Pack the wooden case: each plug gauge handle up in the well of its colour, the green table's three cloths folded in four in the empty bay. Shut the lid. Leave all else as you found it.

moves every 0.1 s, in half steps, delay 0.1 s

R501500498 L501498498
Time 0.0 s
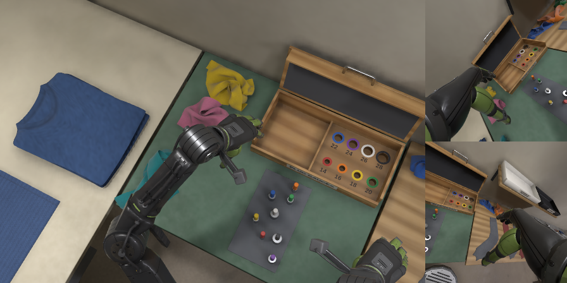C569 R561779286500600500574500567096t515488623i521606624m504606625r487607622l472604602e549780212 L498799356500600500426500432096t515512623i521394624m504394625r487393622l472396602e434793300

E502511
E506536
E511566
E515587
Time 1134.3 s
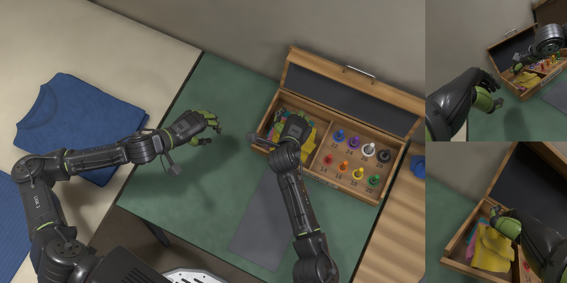C569 R532864392497597524547480586000t553588574i521591625m504591626r487591622l472592608e542829284 L480834377551585512439546435023t515472624i521435625m504434625r488433622l473432610e365819345

R501508497
R501508497
R501506497
R501506497
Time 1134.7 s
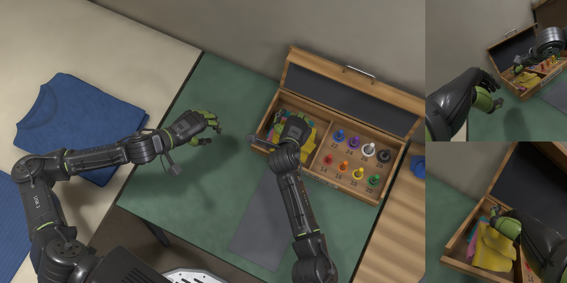C569 R532866392497597524547480586000t553588574i521591625m504591626r487591622l472592608e542830284 L480834377551585512439546435023t515472624i521435625m504434625r488433622l473432610e365819345

R501508497502498499500
R501508497
R501506497
R501504497
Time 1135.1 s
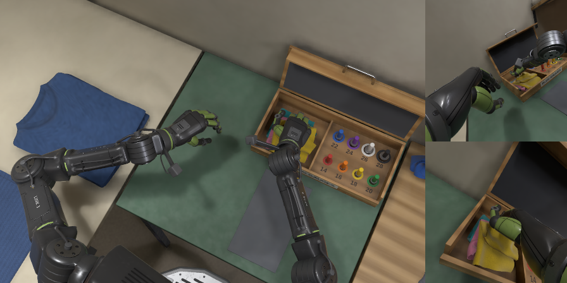C569 R532868392497597525546479586000t553588574i521591625m504591626r487591622l472592608e541831284 L480834377551585512439546435023t515472624i521435625m504434625r488433622l473432610e365819345

hold
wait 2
R501498497
R501500497
R499504496
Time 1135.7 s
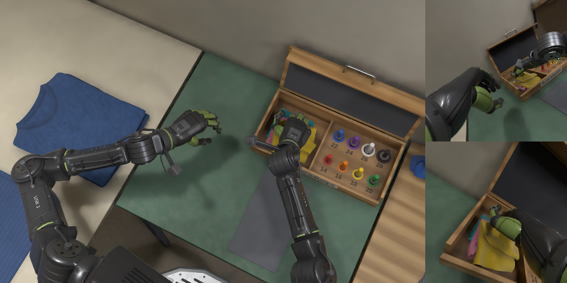C569 R532869392497597525546479586000t553588574i521591625m504591626r487591622l472592608e541831284 L480834377551585512439546435023t515472624i521435625m504434625r488433622l473432610e365819345

R498506494
R497504492500502500500
R498502489
R497500488
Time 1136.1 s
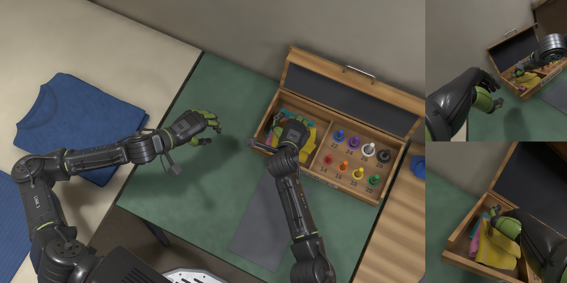C569 R532870391497597525547479586000t553588574i521591625m504591626r487591622l472592608e541832283 L480834377551585511439546435023t515472624i521435625m504434625r488433622l473432610e365819345

R497500488
R495498489
R497498488t499500499
R495498486
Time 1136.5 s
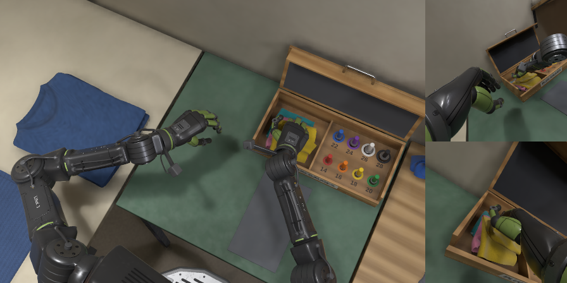C569 R531871389498597525547479586000t553588574i521591625m504591626r487591622l472592608e541833282 L480834377551585512439546435023t515472624i521435625m504434625r488433622l473432610e365819345

R495498486
R497498488t499500499
R497498488e507496495
R497496488
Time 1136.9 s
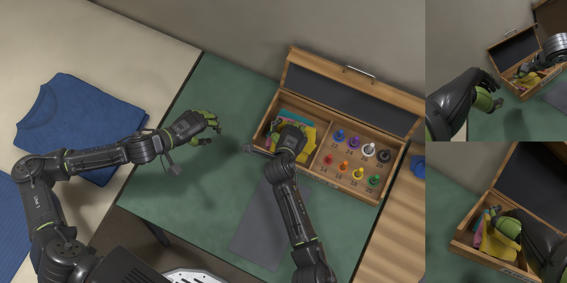C569 R530871387497597525547479586000t552588572i521591625m504591626r487591622l472592608e542835280 L480834377551585512439546435023t515472624i521435625m504434625r488433622l473432610e365819345

R497496488t501500501
R494496487
R495494489t501501501
R497494488
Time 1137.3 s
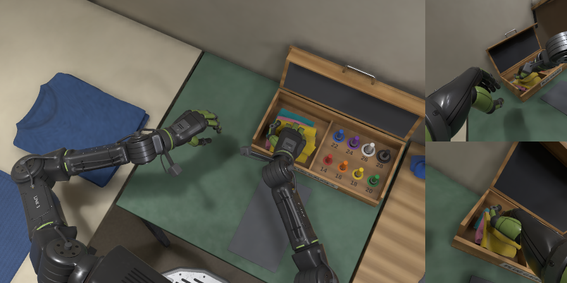C569 R529870385497597525547479586000t553588573i521591625m504591626r487591622l472592608e543834278 L480834377551585512439546435023t515472624i521435625m504434625r488433622l473432610e365819345

R497494488
R497494488
R495492489
R495492489
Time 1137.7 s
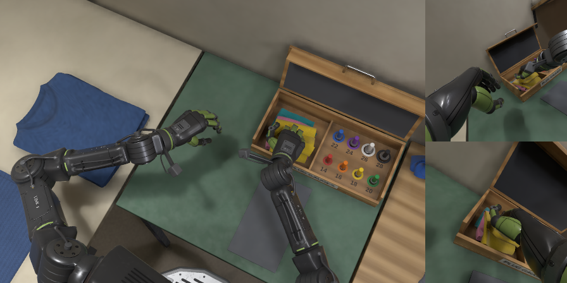C569 R528870383498597525547479586000t553589573i521591625m504591626r487591622l472592608e544835277 L480834377551585511439546435023t515472624i521435625m504434625r488433622l473432610e365819345

R495492489 L501498497
R497494488
R497494488
R497494488
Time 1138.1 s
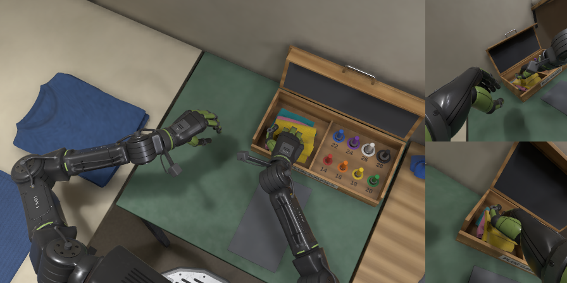C569 R527869381498597525547479586000t553589573i521591625m504591626r487591622l472592608e544836276 L480834377551585512439546435023t515472624i521435625m504434625r488433622l473432610e365819345

R497494488
R495492489
R495492489t499499500
R497494488t499499499
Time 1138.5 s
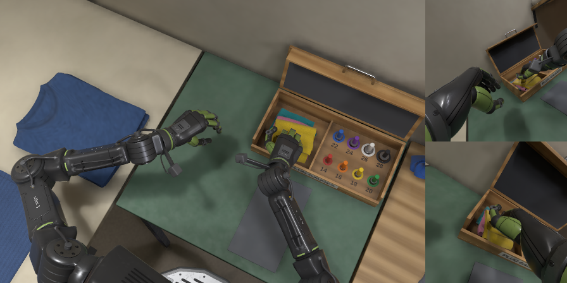C569 R526867379497597525547479586000t553589573i521591625m504591626r487591622l472592608e545836274 L480834377551585512439546435023t515472624i521435625m504434625r488433622l473432610e365819345

R498494489
R497496492
R498496494t501500501
hold
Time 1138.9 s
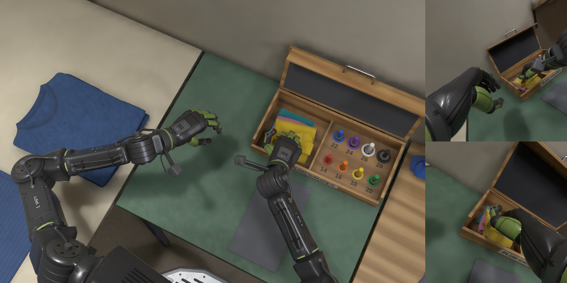C569 R525867377497597525547479586000t552588572i521591625m504591626r487591622l472592608e545836273 L480834377551585512439546435023t515472624i521435625m504434625r488433622l473432610e365819345

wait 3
R499498496
R498498494
R497498492
R496498491
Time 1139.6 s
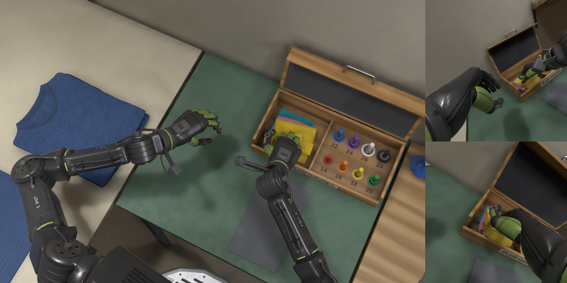C569 R525867377497597525547479586000t553588573i521591625m504591626r487591622l472592608e545837273 L480834377551585512439546435023t515472624i521435625m504434625r488433622l473432610e365819345

R497498488
R495498486
R495498486501498502500
R495498486
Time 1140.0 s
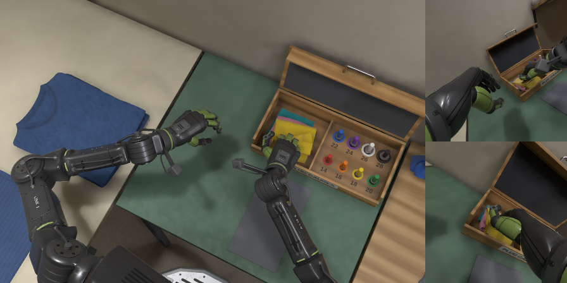C569 R524867375497597525547479586000t553588573i521591625m504591626r487591622l472592608e546837272 L480834377551585511439546435023t515472624i521435625m504434625r488433622l473432610e365819345

R497498488t499500499
R495498489
R495500489
R494500487t499500499
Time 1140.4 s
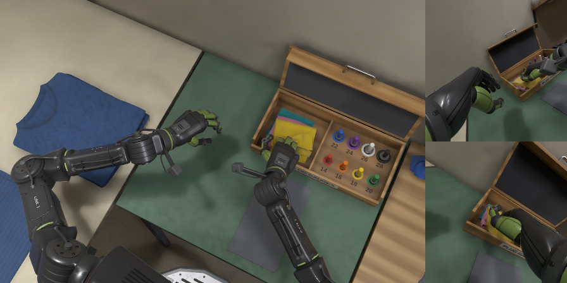C569 R523867372497597525546479586000t552588573i521591625m504591626r487591622l472592608e546838270 L480834377551585512439546435023t515472624i521435625m504434625r488433622l473432610e365819345

R495502486
R497502488t501500501
R497500488
R497500488
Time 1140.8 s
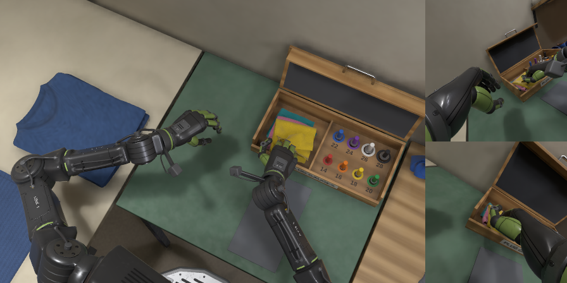C569 R522867370497597525546479586000t551588572i521591625m504591626r487591622l472592608e546839268 L480834377551585512439546435023t515472624i521435625m504434625r488433622l473432610e365819345

R497500488
R494500487
R494500487
R495502489
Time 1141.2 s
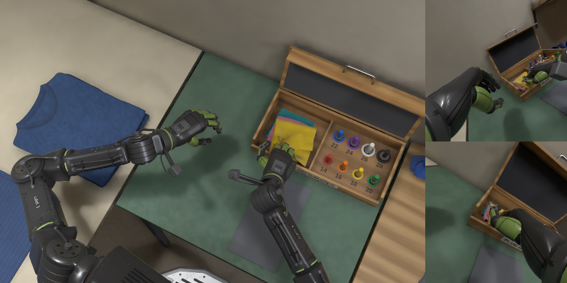C569 R520868368497597525546479586000t553588573i521591625m504591626r487591622l472592608e546840267 L480834377551585512439546435023t515472624i521435625m504434625r488433622l473432610e365819345

R498500489
R497500492e506496501
R498498494
R499498496
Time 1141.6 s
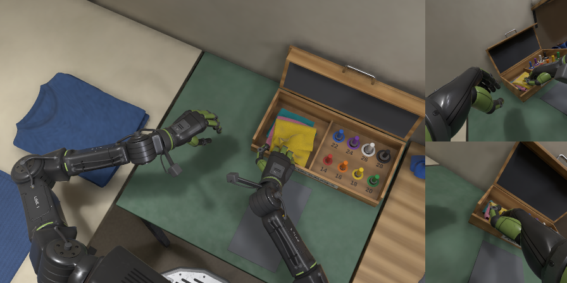C569 R520868366497597525546479586000t553588573i521591625m504591626r487591622l472592608e547840266 L480834377551585512439546435023t515472624i521435625m504434625r488433622l473432610e365819345

hold
hold
hold
R501492497t499500499
R502484496
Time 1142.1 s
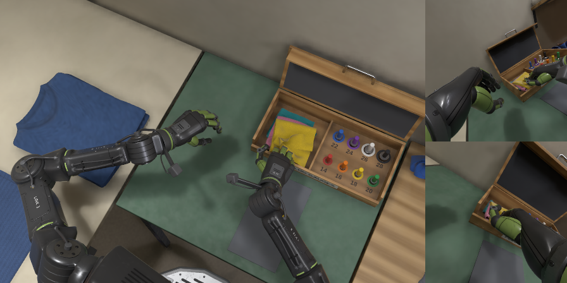C569 R519868366497597525546479586000t553588573i521591625m504591626r487591622l472592608e547840266 L480834377551585512439546435023t515472624i521435625m504434625r488433622l473432610e365819345

R504474495t499500499
R504468495
R508462497t501500501
R511460498499502498500
